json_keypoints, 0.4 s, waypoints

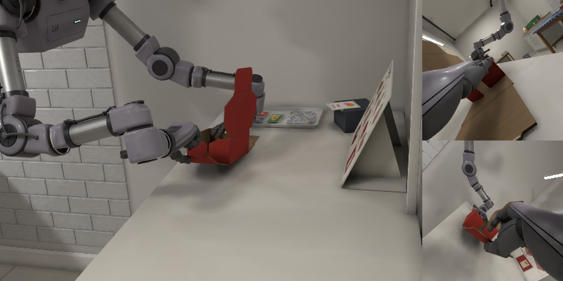R 487 -194 105, 18 59 -79, 5 79 60, 13, tips 15 27 124, 22 66 126, 5 44 74, -11 40 66, -27 38 59. L 506 118 -7, -3 -59 -81, 16 79 -59, 29, tips 56 -104 74, 30 -143 97, 5 -153 102, -20 -144 97, -45 -125 82. Base. Camera 931 -1390 588, -29 90 -34, 96 28 -8
{"right": {"points": [465.1, -264.4, 200.0, 485.9, -207.1, 95.3, 487.7, -180.6, 115.4], "thumb": [15.0, 26.5, 124.4], "index": [22.1, 66.1, 126.0], "middle": [5.0, 43.6, 74.0], "ring": [-11.3, 40.2, 65.6], "little": [-27.1, 37.8, 59.5]}, "left": {"points": [509.4, 188.3, 89.6, 509.8, 137.0, -21.7, 501.8, 98.1, 7.0], "thumb": [55.6, -104.0, 74.3], "index": [30.3, -143.1, 96.9], "middle": [5.0, -153.0, 101.7], "ring": [-20.1, -144.2, 97.1], "little": [-44.9, -124.7, 82.1]}, "base": [0.0, 0.0, 0.000]}

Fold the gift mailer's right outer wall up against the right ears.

{"right": {"points": [461.0, -269.7, 200.2, 482.0, -210.7, 96.6, 483.8, -185.2, 116.6], "thumb": [15.3, 27.0, 124.2], "index": [22.1, 66.8, 125.7], "middle": [5.0, 43.8, 73.8], "ring": [-11.4, 40.2, 65.7], "little": [-27.1, 37.8, 59.6]}, "left": {"points": [505.8, 184.0, 82.3, 504.4, 134.7, -29.6, 497.1, 96.3, -2.5], "thumb": [55.2, -104.2, 74.3], "index": [29.8, -140.5, 100.0], "middle": [5.0, -153.8, 100.9], "ring": [-20.5, -144.2, 97.1], "little": [-45.0, -126.1, 77.4]}}
